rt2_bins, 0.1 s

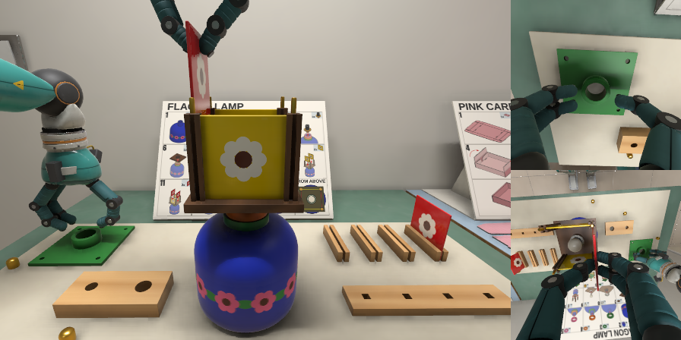R 484 59 337, 0 6 -100, 1 100 6, 0, tips 0 -8 145, 12 7 146, -12 8 146. L 600 313 49, 0 0 -100, 0 -100 0, 48, tips 0 34 130, 12 -32 131, -12 -32 131. Base. Head 0 17. Camera 199 0 282, 96 0 -30, 0 -100 0

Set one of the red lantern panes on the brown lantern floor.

0 127 128 117 128 128 128 255 128 128 128 128 128 128 128 128 128 128 128 128 128 128 128 157 128 128 128 128 128 128 128 128 128 128 128 128 128 128
